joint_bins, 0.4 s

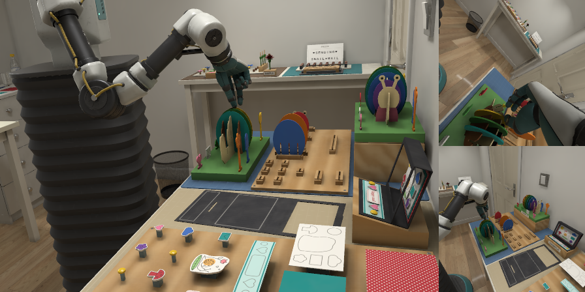R joints 15 19 115 52 -99 -55, 455 -218 143, 19 -5 -98, 29 96 0, 13, tips 15 33 124, 24 61 126, 6 61 126, -10 40 66, -22 39 60. Torso joints 456. Base. Camera 445 -1313 383, -4 95 -31, 100 1 -9

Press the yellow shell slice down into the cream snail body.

130 128 129 128 126 129 36 129 128 129 128 128 128 128 128 128 128 128 128 128 128 128 128 128 128 128
